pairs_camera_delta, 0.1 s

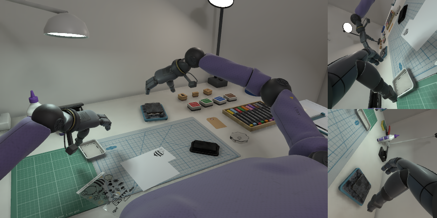R -14 -75 1023, -15 50 85, -98 1 -18, 83, tips 17 -12 104, 26 92 107, 7 92 107. L -222 77 799, -18 52 84, -73 50 -46, 83, tips 17 11 104, 26 -92 107, 7 -92 107. Camera 535, 2 -89 -45

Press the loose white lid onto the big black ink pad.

R: position x=+0 y=+0 z=+0 thumb thumb_x=+0 thumb_y=+0 thumb_z=+0 middle middle_x=+0 middle_y=+0 middle_z=+0 | L: position x=-2 y=+15 z=+16 rotation rx=-2.0 ry=+0.1 rz=+8.5
